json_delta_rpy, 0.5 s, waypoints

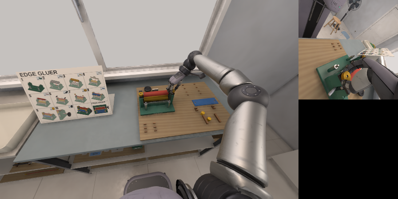R 534 -220 917, -1 -1 -100, -26 96 0, 17, tips 8 27 103, 21 54 104, 5 59 105, -9 34 50. Base. Head -8 49. Camera 127 -13 1331, 65 -10 -75, -15 -99 0

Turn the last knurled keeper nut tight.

{"arm": {"position": {"x": 2.3, "y": -0.5, "z": 1.2}, "rotation": {"roll": 0.7, "pitch": -0.2, "yaw": -33.1}, "grip": 0.00, "thumb": {"thumb_x": 12.4, "thumb_y": 33.3, "thumb_z": -17.7}, "index": {"index_x": -2.7, "index_y": -14.8, "index_z": -5.9}, "middle": {"middle_x": -1.3, "middle_y": -25.0, "middle_z": -12.0}, "ring": {"ring_x": 0.0, "ring_y": 2.1, "ring_z": -2.9}}, "base": {"forward": 0.1, "left": -0.3, "turn_left": 0.0}, "head": {"pan": 0.2, "tilt": -0.2}}
